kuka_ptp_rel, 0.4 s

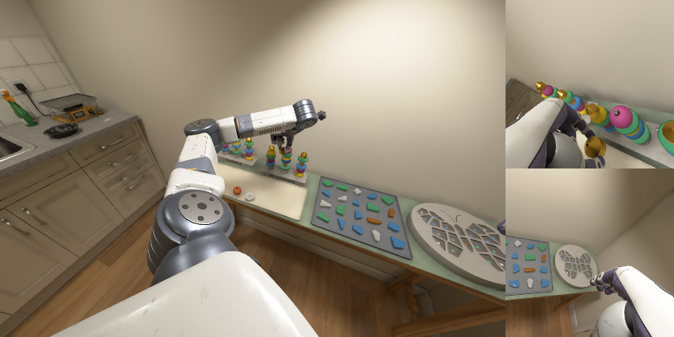R joints 117 15 -78 101 -98 101 -96, 477 31 423, 0 0 -100, 100 0 0, 96, tips 15 -12 123, 21 106 124, 4 106 125, -13 107 122, -28 104 102. L joints 64 75 -56 97 48 -108 100, 488 565 201, -1 -1 -100, -2 -100 1, 14, tips 15 -26 124, 16 -64 125, 7 -45 63, -10 -42 56, -22 -42 51. Torso joints 686. Base. Head 63 40. Camera 89 76 608, 35 68 -64, 89 -46 0

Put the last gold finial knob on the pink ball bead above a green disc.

R: PTP_REL {A1 0.06, A2 0.00, A3 0.04, A4 0.15, A5 0.05, A6 0.07, A7 0.15}
L: PTP_REL {A1 4.97, A2 -7.23, A3 0.49, A4 -13.71, A5 -5.46, A6 1.33, A7 -8.76}
L: GRIP(0.0)
L: SET_ring({ring_x 0.4, ring_y -1.7, ring_z -0.8})
